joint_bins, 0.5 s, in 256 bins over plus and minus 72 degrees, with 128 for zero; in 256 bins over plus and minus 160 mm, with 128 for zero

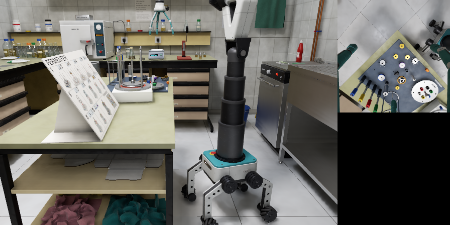R joints 32 119 -42 102 -67 79 82, 307 -570 1149, 0 0 -100, 0 100 0, 175, tips 0 -96 200, 83 48 200, -83 48 200. Torso joints 457. Base. Camera 769 1300 1157, -26 -92 -30, -96 27 0

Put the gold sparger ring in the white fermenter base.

128 128 128 128 128 128 128 255 128 128 128 128 128 128 128 128 128 128 127 135 156
